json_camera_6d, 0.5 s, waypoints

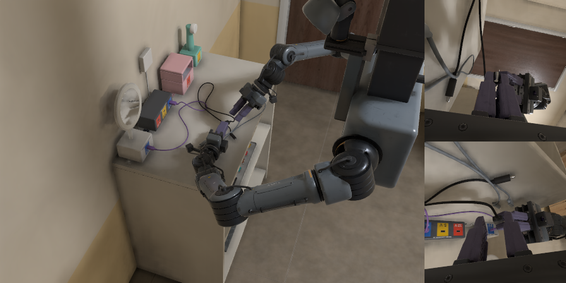R 90 -100 1822, -64 72 26, 47 64 -61, 27. L 43 -57 1810, 35 -68 64, -2 -69 -72, 8. Base. Camera 1345, -1 -69 -73
{"right": {"position": [0.090, -0.100, 1.822], "rotation": [0.604, 0.269, 0.750, 0.471, 0.639, -0.608], "gripper": 0.027}, "left": {"position": [0.043, -0.057, 1.810], "rotation": [-0.937, -0.243, 0.253, -0.016, -0.691, -0.723], "gripper": 0.008}, "base": [0.000, 0.000, 0.000]}

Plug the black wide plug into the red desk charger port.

{"right": {"position": [0.070, -0.077, 1.827], "rotation": [0.604, 0.269, 0.750, 0.471, 0.639, -0.608], "gripper": 0.027}, "left": {"position": [0.043, -0.057, 1.810], "rotation": [-0.937, -0.242, 0.253, -0.017, -0.691, -0.723], "gripper": 0.000}, "base": [0.000, 0.000, 0.000]}
